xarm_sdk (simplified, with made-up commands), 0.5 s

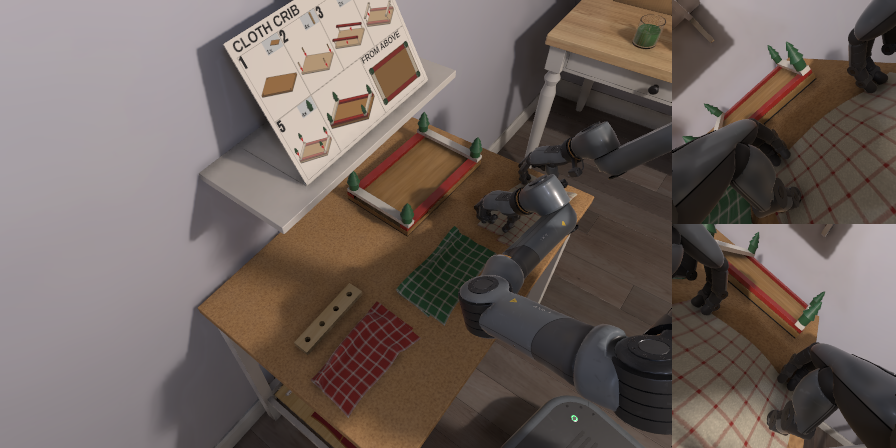R 581 -304 17, -1 0 -100, 98 20 -1, 38, tips 17 19 124, 26 74 125, 6 74 124, -13 40 66. L 560 -118 17, -1 1 -100, -99 -10 1, 40, tips 17 -18 123, 26 -75 124, 6 -75 124, -13 -40 67. Base. Camera 106 648 1058, 54 -33 -77, -61 -79 -9
right.set_servo_cartesian([580.7, -303.6, 17.2, -179.4, -0.1, 101.6])
right.set_gripper_position(340)
right.move_thumb(16.8, 19.3, 123.6)
right.move_index(26.0, 74.3, 124.6)
right.move_middle(5.6, 74.0, 124.3)
right.move_ring(-13.1, 40.1, 66.4)
left.set_servo_cartesian([559.7, -117.5, 17.1, 179.5, 0.7, -84.1])
left.set_gripper_position(356)
left.move_thumb(16.8, -18.2, 123.1)
left.move_index(26.1, -74.8, 124.5)
left.move_middle(5.6, -74.9, 124.5)
left.move_ring(-13.1, -40.4, 66.5)
base.move(0.0, 0.0, 0.0)

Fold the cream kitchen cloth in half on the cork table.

right.set_servo_cartesian([580.9, -303.8, 15.2, -179.4, -0.1, 101.6])
right.set_gripper_position(219)
right.move_thumb(16.5, 25.9, 123.8)
right.move_index(25.7, 65.8, 124.6)
right.move_middle(5.6, 66.6, 124.3)
right.move_ring(-13.3, 40.2, 66.1)
left.set_servo_cartesian([559.8, -117.6, 14.3, 179.3, 0.8, -84.1])
left.set_gripper_position(243)
left.move_thumb(16.8, -23.7, 123.1)
left.move_index(25.9, -68.1, 124.6)
left.move_middle(5.6, -66.0, 124.5)
left.move_ring(-13.3, -40.8, 66.6)
